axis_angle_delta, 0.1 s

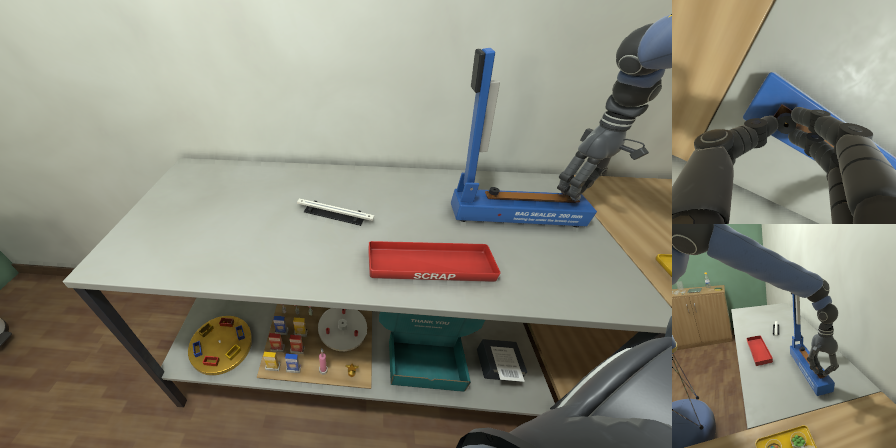R 499 -932 100, 0 0 -100, -1 100 0, 14, tips 0 -19 177, 15 18 178, -15 17 177. Camera 130 -45 589, 69 -32 -65, -42 -91 -1

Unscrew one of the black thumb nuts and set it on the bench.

position: 0.1 0.1 0.1; rotation: -0.01 -0.01 1.00 27.5; gripper: 0.0; thumb: 0.0 1.1 -0.4; index: 0.0 -0.7 -0.3; middle: 0.0 -0.5 -0.2
